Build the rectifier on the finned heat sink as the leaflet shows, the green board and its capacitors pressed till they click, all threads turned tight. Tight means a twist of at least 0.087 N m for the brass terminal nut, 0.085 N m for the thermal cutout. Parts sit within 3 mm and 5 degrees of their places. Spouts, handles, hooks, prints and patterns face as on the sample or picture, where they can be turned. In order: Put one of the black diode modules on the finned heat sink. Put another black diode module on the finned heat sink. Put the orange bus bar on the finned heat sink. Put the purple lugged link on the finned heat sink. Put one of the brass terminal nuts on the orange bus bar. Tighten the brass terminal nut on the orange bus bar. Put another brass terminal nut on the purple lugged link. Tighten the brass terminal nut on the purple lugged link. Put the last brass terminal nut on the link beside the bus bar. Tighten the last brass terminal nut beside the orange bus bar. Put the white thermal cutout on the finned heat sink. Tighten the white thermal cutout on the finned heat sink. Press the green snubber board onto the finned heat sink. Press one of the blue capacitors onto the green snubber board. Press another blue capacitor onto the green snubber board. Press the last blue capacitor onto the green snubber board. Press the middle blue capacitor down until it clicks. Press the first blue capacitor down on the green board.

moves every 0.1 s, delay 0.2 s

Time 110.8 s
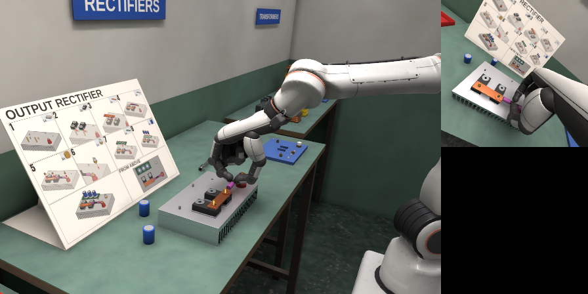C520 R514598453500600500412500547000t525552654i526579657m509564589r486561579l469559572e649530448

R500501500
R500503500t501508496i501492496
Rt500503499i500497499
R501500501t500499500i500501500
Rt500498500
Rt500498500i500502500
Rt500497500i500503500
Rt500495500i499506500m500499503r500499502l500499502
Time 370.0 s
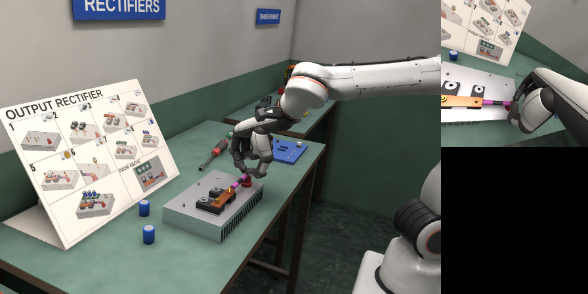C520 R523598465499600500446500584000t525555654i526581656m509563591r486558582l469559574e649530448

R501500501500480499500
R501500501500474499500t500497500m500500502r500500503l500499502
R501500501500472500500m500500507r500500505l501497504
R501499501499472500500t500498501i500501501m500500509r500500505l500499503
R501499501499475501500r499501505l500500502
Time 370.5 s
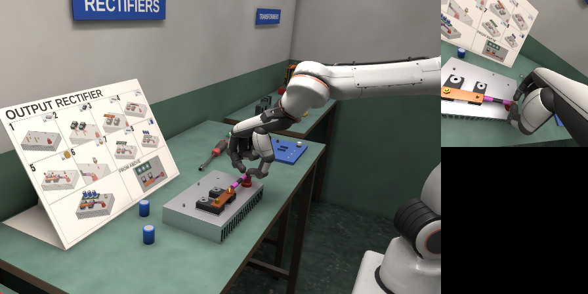C520 R523599465501600500430500572000t525552654i526583656m509562594r486557584l469558575e653531448

R500499500500477501500t500497501i499502501r499501505l501500502
R500499500500478501500m499500503r500500503l501500502
R500499501499480501500r500500502l501500502
R501499501499482501500r500499502l500500502
R501499501499485501500l500500502
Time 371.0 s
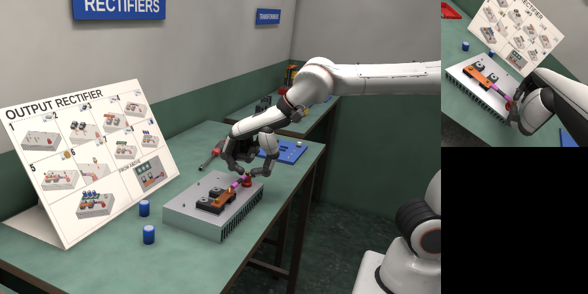C520 R522599465501600501406501533003t524549655i525585657m509562603r486558592l470556580e657532444

R500499501500489501500l500500502
R500499501500493500500l500500502
R500500500499496500500
Rl501499501
Rl501499501
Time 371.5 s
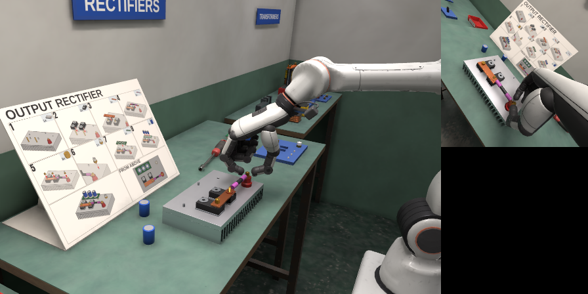C520 R522598466500600501400500508004t524548655i525585657m509561605r486557594l469556583e656532441

hold
hold
R501500501500498500500i501500500
R500500501500495500500
R500500500500491500500
R500500500500488500500i499500500
